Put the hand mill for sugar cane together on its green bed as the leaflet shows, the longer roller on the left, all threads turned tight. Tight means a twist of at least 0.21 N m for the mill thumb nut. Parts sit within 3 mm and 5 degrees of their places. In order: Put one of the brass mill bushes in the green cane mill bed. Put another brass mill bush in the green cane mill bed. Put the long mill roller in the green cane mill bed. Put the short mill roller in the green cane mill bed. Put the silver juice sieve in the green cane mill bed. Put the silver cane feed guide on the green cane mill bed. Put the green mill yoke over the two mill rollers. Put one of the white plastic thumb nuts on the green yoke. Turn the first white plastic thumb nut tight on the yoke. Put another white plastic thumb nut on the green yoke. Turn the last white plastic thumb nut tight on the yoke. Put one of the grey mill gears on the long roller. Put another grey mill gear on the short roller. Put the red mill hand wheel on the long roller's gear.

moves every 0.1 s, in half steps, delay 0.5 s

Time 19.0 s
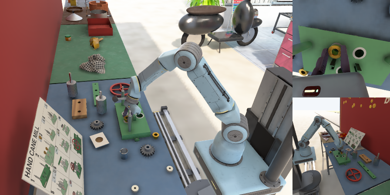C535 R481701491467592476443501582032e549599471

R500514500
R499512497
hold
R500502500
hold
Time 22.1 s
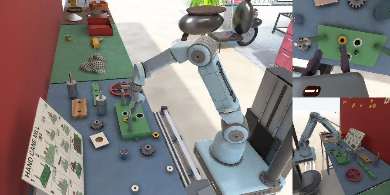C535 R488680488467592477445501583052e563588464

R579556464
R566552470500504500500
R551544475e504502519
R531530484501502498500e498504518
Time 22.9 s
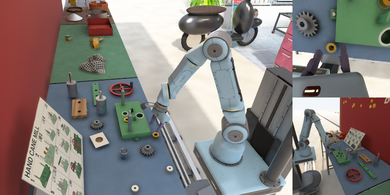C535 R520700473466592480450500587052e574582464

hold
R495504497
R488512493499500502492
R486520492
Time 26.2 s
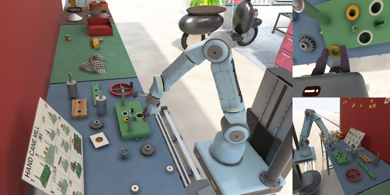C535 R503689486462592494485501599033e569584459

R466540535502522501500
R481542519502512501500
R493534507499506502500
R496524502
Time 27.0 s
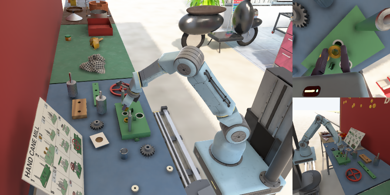C535 R481697508464592512531500595033e546599458

R502504501
R502506501
R500506500497500501500
R500508500
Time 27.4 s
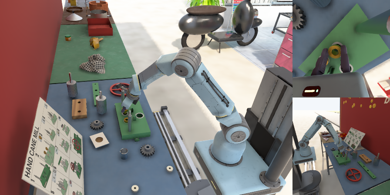C535 R481699508464592512532500595033e545600459

R500510500
R500510500
R500506500
R500508500
R500510500
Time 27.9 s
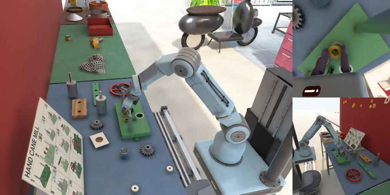C535 R481700508464592511532501595033e545600460

hold
hold
R503508499
R504506498
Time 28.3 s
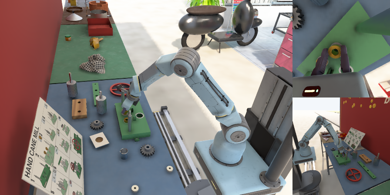C535 R481701508463592511532502595033e545600461

R504504500
hold
R501506503
hold
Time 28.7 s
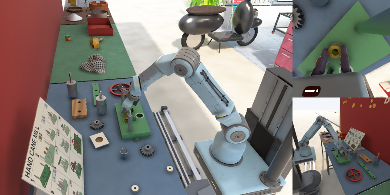C535 R481701508463592510532502595033e545600461

R498504503
hold
R498504499
R499500497
R499500497
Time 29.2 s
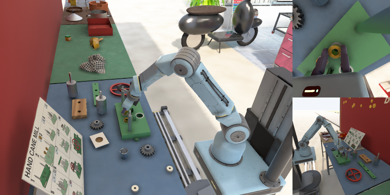C535 R481701508463592510531502595033e545600461

R499500497
R502498497
R504498498
R504500498
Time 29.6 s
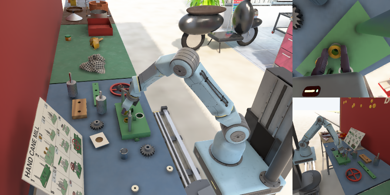C535 R481702508464592511532501595033e544601460

R504500498
R503502499
R500504500
hold
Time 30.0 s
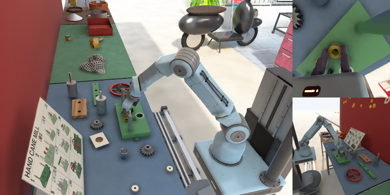C535 R481702508463592512532501595033e545601460

hold
hold
R500506500
R500510500
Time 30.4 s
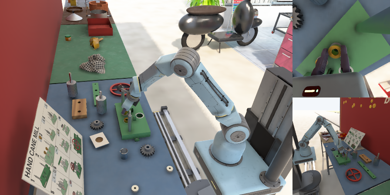C535 R481702508463592511532501595033e544601461

R502514501
R502512501
R502508501
hold
hold
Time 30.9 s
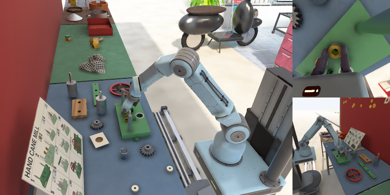C535 R481703508464592511532501595033e544601461

R502506501500500500510
hold
hold
R500504500
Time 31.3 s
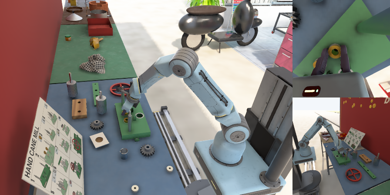C535 R481704508463592511532501595033e544602462

R501504503
R501502506
hold
hold
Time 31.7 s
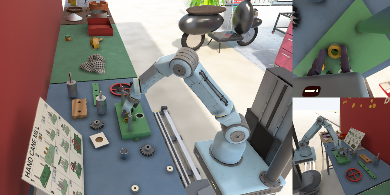C535 R481705509463592511532501595043e544601462

R501502503
hold
hold
R501492503
R501478503e509490494
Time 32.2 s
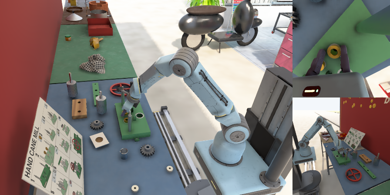C535 R481705509463592511531502595043e544602463

R500456500e517482487
R501440498e523478479
R501424498e528474475
R500414500e532472475
R500410500e533474478
R498412499e531478481
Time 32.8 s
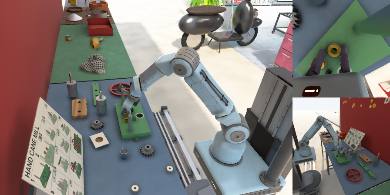C535 R481700509463592511532501595043e546599461

R500420500e527480486
R500434500
R500452500
R500468500
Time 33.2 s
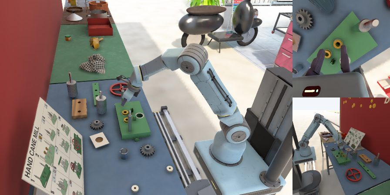C535 R481680509463592511531501595043e553594456

R500486500
hold
hold
hold
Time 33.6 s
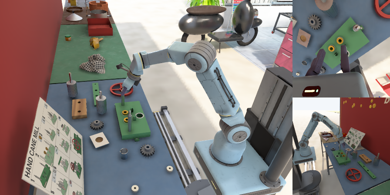C535 R481667509463592511532501595043e558590454

hold
B500496500
B500488500
B500480500
B500471500
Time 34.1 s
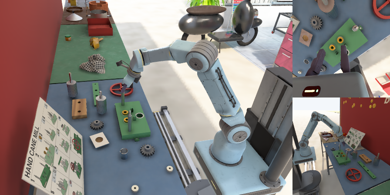C535 R481666509463592511532501595043e558590453

B500464500
B500457500
B500450500
B500445500
B500440500
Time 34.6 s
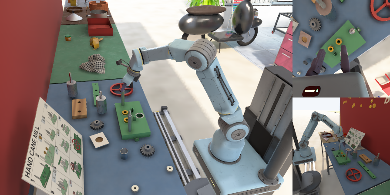C535 R479665517463592511532501595043e556590461

B500436500
B499435500
B499433500
B500432499
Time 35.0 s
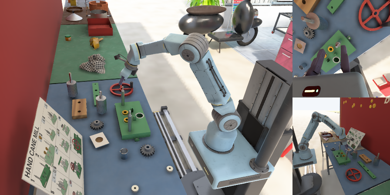C535 R474666537463592511532501595043e551590481

B500432499
B500433500
B500436500
B500439500
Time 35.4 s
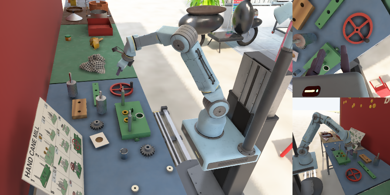C535 R469666561463592511531501595043e545590509

B500442500
B500448500
B500453500
B500460500
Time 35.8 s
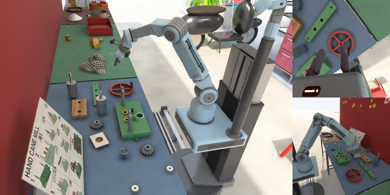C535 R462666590463592511532501595043e538590537

B500468500
B500476500
B500484500
B500492500
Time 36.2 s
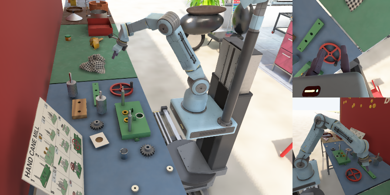C535 R456666613463592511532501595043e532590560

hold
hold
R492500490500498500500
R483500478500494500487
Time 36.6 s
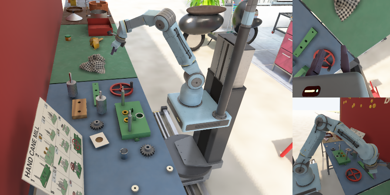C535 R453666627463592511532501595043e530590570

R467498458502486501500
R456496442501482503500
R441498425501478503500
R434498416501474503500
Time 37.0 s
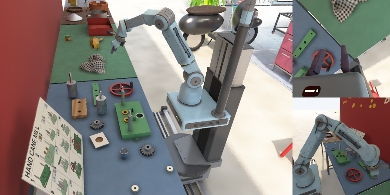C535 R452666626463592511531501595043e529590571

R430498412501472503500
R432496413501474503500
R434496414501474503500
R431496410500472504500
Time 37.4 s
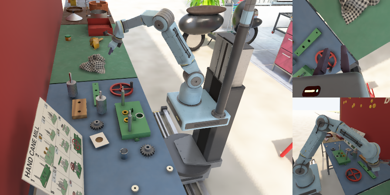C535 R443665614461592507519501598030e527591567

R433496411500472504500
R432496413501474503500
R433496411501472503500
R431498410500472504500
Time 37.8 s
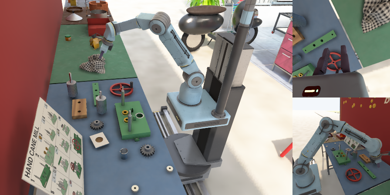C535 R428664595459591499499501600030e521596563

R434498414500474504500
R435500415498474503500
R446504428499478502500
R459506446501482503500
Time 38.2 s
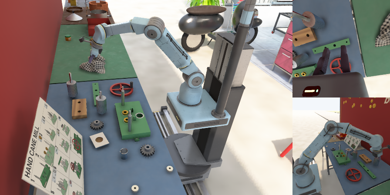C535 R415664578458590491481500598030e513603559

R475508465501488503500
R486508482499494502500
R494506494
hold
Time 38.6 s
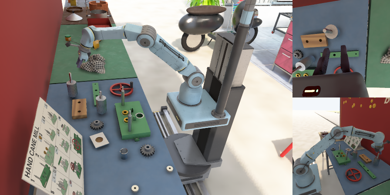C535 R400664558459589482461500592030e503615557

hold
R500498500
R498500499500498500500
R498502496500490500500
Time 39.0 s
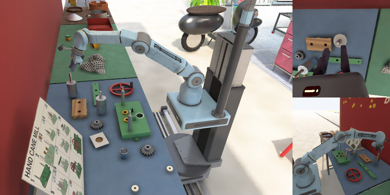C535 R397665553459589480456500590030e499621557

R494506494500480500500
R491510492500468500500
R489516488501458498492
R490520489501462498500
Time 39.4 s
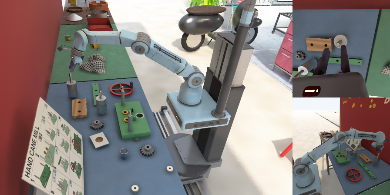C535 R396665553459589479454500589030e499621557

R494524491500474500500
R499528494500486500500
R498532499
R500528500
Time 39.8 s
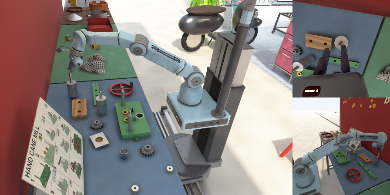C535 R394668551466589470434500575025e494628562

R500520500500500500495
R503510499
R504506498500500500480
hold
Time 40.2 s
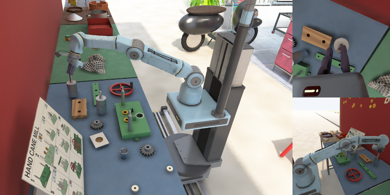C535 R394673550468589467427500568022e491633564

R501498498
hold
hold
hold
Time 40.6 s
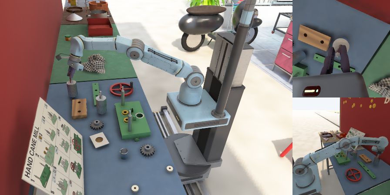C535 R394676550469589467427500568012e492632563

hold
hold
R500496500
hold
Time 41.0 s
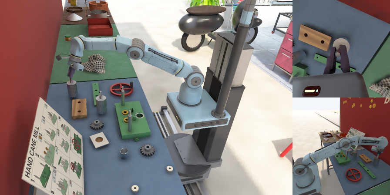C535 R394676550469589467427500568012e492632563

hold
R500488500
R504478498
R515460491499498502500
R531446481499496502500
R547432470499494502500
R560428460498492499500
R572426453498490499500
R574432450500488500500
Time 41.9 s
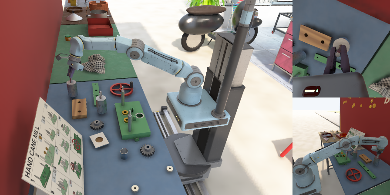C535 R395673549469589467427500568012e493629562

R574434450499488502500
R575432448499490502500
R575432448500490500500
R577432449498488499500
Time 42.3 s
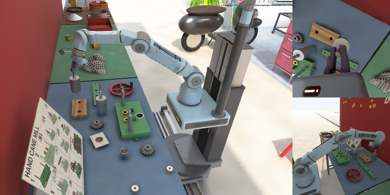C535 R407659541471589464423500564012e504613557

R577434449497488501500
R575438448499490502500
R580448444500488500500
R583464443498488499500
